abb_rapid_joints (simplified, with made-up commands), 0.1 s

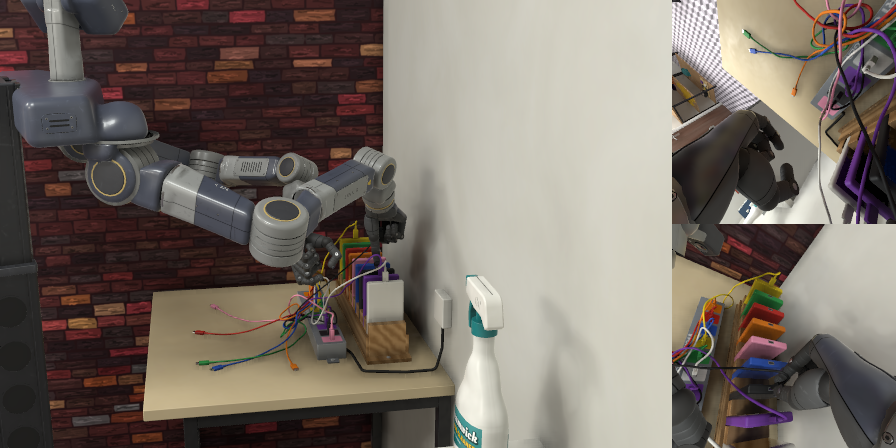R joints 40 75 -74 71 85 -67 -24, 604 -167 188, -3 0 -100, 66 75 -2, 0, tips 12 38 125, 18 53 126, 7 45 63, -10 42 56, -22 42 51. L joints -1 70 -74 68 92 -65 -150, 478 -203 176, 41 -77 -49, 79 3 61, 10, tips 18 -29 106, 17 -65 108, 7 -43 74, -10 -40 66, -21 -39 60. Torso joints 605. Base. Camera -228 -1751 739, 41 88 -26, 91 -42 -1
T_ROB_R: MoveAbsJ [40.2,74.8,-73.8,70.9,84.8,-66.6,-23.7], v10, fine, tool0;
T_ROB_R: g_MoveTo 0.0;
T_ROB_R: Set_thumb [12.5,38.4,125.2];
T_ROB_R: Set_index [18.3,53.3,126.3];
T_ROB_R: Set_middle [6.6,44.8,63.0];
T_ROB_R: Set_ring [-10.1,42.4,56.1];
T_ROB_R: Set_little [-21.8,41.6,51.3];
T_ROB_L: MoveAbsJ [-0.6,69.7,-73.8,68.0,91.6,-65.3,-150.3], v10, fine, tool0;
T_ROB_L: g_MoveTo 9.9;
T_ROB_L: Set_thumb [17.8,-29.2,105.8];
T_ROB_L: Set_index [17.5,-65.2,107.6];
T_ROB_L: Set_middle [6.5,-43.1,74.4];
T_ROB_L: Set_ring [-10.0,-40.2,66.0];
T_ROB_L: Set_little [-21.0,-38.9,59.7];
Set_torso [605.0];
Set_base [0.0,0.0,0.0];

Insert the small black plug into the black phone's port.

T_ROB_R: MoveAbsJ [40.2,74.5,-73.8,70.9,84.5,-66.2,-23.9], v20, fine, tool0;
T_ROB_R: Set_thumb [16.4,54.3,120.0];
T_ROB_R: Set_index [18.5,40.0,121.3];
T_ROB_R: Set_ring [-10.2,42.6,55.7];
T_ROB_R: Set_little [-21.2,41.0,51.4];
T_ROB_L: MoveAbsJ [-0.6,69.7,-73.8,67.9,91.6,-65.3,-150.4], v10, fine, tool0;
T_ROB_L: Set_thumb [17.9,-29.2,105.8];
T_ROB_L: Set_index [17.2,-65.0,107.5];
T_ROB_L: Set_middle [6.5,-43.2,74.6];
T_ROB_L: Set_ring [-10.0,-40.3,65.9];
T_ROB_L: Set_little [-20.6,-38.8,59.7];
Set_base [-0.3,-0.2,0.0];
